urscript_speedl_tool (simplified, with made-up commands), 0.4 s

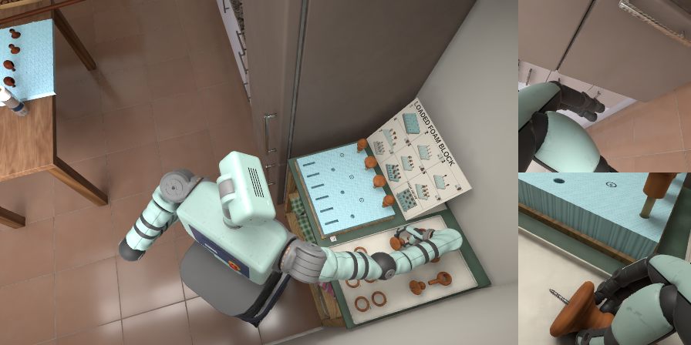R 529 1358 310, -41 86 -30, -32 17 93, 24, tips 13 20 105, 20 57 106, 5 56 106. L -382 1523 557, -14 94 31, -63 16 -76, 81, tips 13 10 103, 18 -89 104, 3 -90 105. Base. Camera 2216, -3 91 42, 100 3 0

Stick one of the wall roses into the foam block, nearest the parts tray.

right: speedl(in_tool([0.006, -0.001, -0.010, 0.00, 0.00, 0.00]), a=5)
right: rq_move(231)
right: set_thumb([0.001, 0.015, -0.004])
right: set_index([-0.002, -0.008, -0.003])
right: set_middle([0.000, -0.005, -0.003])
left: speedl(in_tool([0.000, 0.000, 0.000, 0.00, 0.00, 0.00]), a=5)
left: rq_move(0)
left: set_thumb([0.000, 0.000, 0.000])
left: set_index([0.000, 0.000, 0.000])
left: set_middle([0.000, 0.000, 0.000])
set_base([0.000, 0.000, 0.000])
